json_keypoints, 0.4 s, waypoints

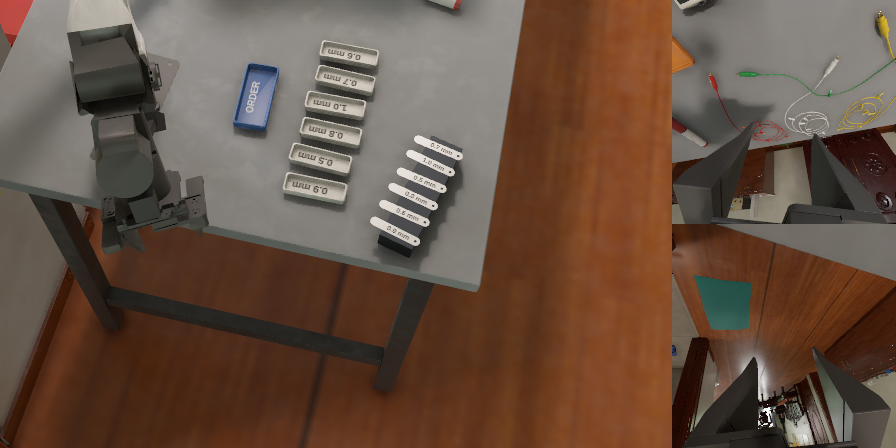R 211 -530 122, 37 -40 -84, 85 51 13, 71. L 331 307 107, 42 -5 -91, 39 91 14, 75. Camera 484 -938 1138, -7 43 -90, 96 27 5
{"right": {"points": [167.4, -481.9, 223.3, 172.6, -552.6, 116.3, 250.1, -506.5, 128.3]}, "left": {"points": [280.3, 312.3, 215.7, 349.7, 349.9, 113.5, 312.2, 263.5, 100.6]}}

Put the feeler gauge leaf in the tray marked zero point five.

{"right": {"points": [231.7, -438.8, 229.2, 257.6, -505.5, 125.4, 312.3, -452.2, 133.3]}}
